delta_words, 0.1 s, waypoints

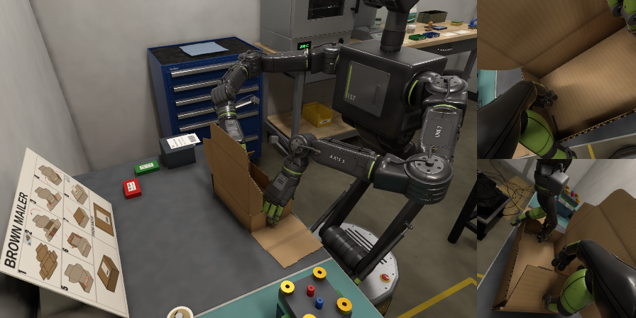R -16 576 839, 4 99 -15, 22 -15 -96, 48, tips 15 15 124, 23 78 125, 6 78 125, -10 40 66, -22 39 60. L 103 658 708, 16 97 19, 78 -25 58, 87, tips 14 8 123, 21 -98 126, 6 -92 125, -15 -94 121, -27 -94 107. Base. Camera 687, -2 56 83, 100 3 0

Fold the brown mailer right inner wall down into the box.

R left 8 up 5 away 11 tipnear 1 close 2t501502501i500500500r500501499l500500499 L down 10 near 2 tipaway 1 tipright 1 open 1t501497501i500501500m498493500r502501500l500500500 B500500500
